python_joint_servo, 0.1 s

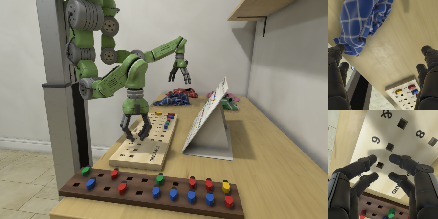R joints 42 -25 43 98 109 161 48, 308 -401 75, 0 1 -100, 95 31 1, 19, tips 18 -18 147, 18 18 146, -18 17 146, -18 -17 147. L joints 15 -4 80 39 117 152 -121, 520 312 189, 0 0 -100, 73 -68 1, 126, tips 18 74 147, 18 -74 147, -18 -74 147, -18 74 147. Torso joints 715. Base. Camera 406 -1120 379, 1 96 -27, 100 0 1
right.servo_j([0.741, -0.430, 0.758, 1.711, 1.909, 2.807, 0.844])
right.gripper.move(0.019)
right.move_thumb(0.018, -0.018, 0.147)
right.move_index(0.018, 0.018, 0.146)
right.move_middle(-0.018, 0.017, 0.146)
right.move_ring(-0.018, -0.017, 0.147)
left.servo_j([0.258, -0.072, 1.392, 0.680, 2.036, 2.657, -2.119])
left.gripper.move(0.126)
left.move_thumb(0.018, 0.074, 0.147)
left.move_index(0.018, -0.074, 0.147)
left.move_middle(-0.018, -0.074, 0.147)
left.move_ring(-0.018, 0.074, 0.147)
torso.move(0.715)
base.move(0.000, 0.000, 0.000)

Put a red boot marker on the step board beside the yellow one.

right.servo_j([0.901, -0.300, 0.720, 1.618, 1.916, 2.785, 0.851])
right.move_middle(-0.018, 0.016, 0.146)
right.move_ring(-0.018, -0.017, 0.146)
left.servo_j([0.257, -0.073, 1.393, 0.680, 2.034, 2.657, -2.119])
